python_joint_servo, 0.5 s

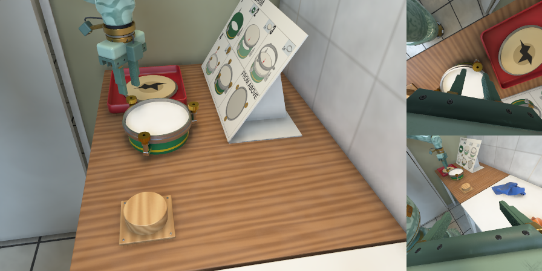R joints -3 49 7 136 -110 74 -63, 360 -186 276, 35 81 -47, 94 -34 11, 110. L joints 43 82 -58 89 -121 83 135, 377 548 115, 1 1 -100, 48 88 1, 36. Torso joints 388. Base. Camera 570 -143 504, -1 79 -62, 100 2 0
right.servo_j([-0.053, 0.849, 0.117, 2.370, -1.918, 1.299, -1.094])
right.gripper.move(0.110)
left.servo_j([0.748, 1.431, -1.016, 1.560, -2.112, 1.445, 2.350])
left.gripper.move(0.036)
torso.move(0.388)
base.move(0.000, 0.000, 0.000)

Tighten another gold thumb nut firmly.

left.servo_j([0.719, 1.446, -0.991, 1.539, -2.089, 1.433, 2.667])
